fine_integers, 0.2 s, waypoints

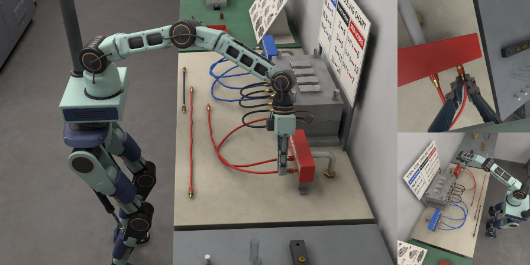R 644 -392 91, -1 -39 -92, 0 -92 39, 9. Base. Camera 384 -1483 1095, 0 79 -61, 100 -2 -3
64411,-39156,9118,27421,-67,-134,906,0,0,0

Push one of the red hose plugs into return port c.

66031,-39198,9355,27405,-46,49,1,-24,1,5
